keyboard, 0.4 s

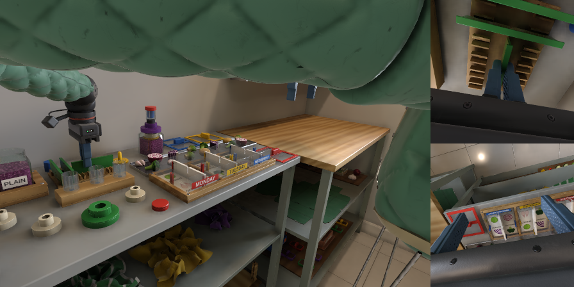R 239 55 686, 0 100 0, -69 0 -73, 110. L -361 286 683, 0 100 0, -70 0 71, 6. Base. Camera 1164, 2 29 96, 100 -6 0

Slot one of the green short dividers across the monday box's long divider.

L> d3 r34 x6
